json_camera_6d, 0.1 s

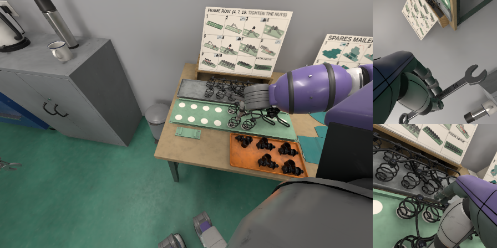R 258 -66 615, 2 49 87, 55 -73 40, 96, tips 15 -11 123, 24 105 125, 6 105 125, -10 40 66. L -511 86 332, -49 -71 50, -87 40 -29, 7, tips 14 -37 125, 22 -59 126, 4 -59 126, -10 -41 66. Base. Head -30 55. Camera 560, 0 -58 -82
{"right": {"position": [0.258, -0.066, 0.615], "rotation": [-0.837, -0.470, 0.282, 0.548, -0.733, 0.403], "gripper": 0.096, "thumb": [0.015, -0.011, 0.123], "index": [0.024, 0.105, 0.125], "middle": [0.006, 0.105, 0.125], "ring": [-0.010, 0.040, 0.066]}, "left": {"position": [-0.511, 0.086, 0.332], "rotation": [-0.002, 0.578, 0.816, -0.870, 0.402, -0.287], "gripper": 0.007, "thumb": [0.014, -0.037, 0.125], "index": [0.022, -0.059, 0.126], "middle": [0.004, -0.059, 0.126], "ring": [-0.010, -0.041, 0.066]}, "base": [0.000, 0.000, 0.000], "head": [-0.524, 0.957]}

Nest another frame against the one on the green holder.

{"right": {"position": [0.259, -0.083, 0.586], "rotation": [-0.836, -0.470, 0.283, 0.548, -0.733, 0.403], "gripper": 0.096, "thumb": [0.015, -0.011, 0.123], "index": [0.024, 0.105, 0.125], "middle": [0.006, 0.106, 0.125], "ring": [-0.010, 0.040, 0.065]}, "left": {"position": [-0.510, 0.086, 0.332], "rotation": [-0.002, 0.578, 0.816, -0.869, 0.402, -0.287], "gripper": 0.000, "thumb": [0.015, -0.054, 0.119], "index": [0.021, -0.051, 0.123], "middle": [0.004, -0.052, 0.122], "ring": [-0.010, -0.041, 0.065]}, "base": [0.000, 0.000, 0.000], "head": [-0.524, 0.957]}
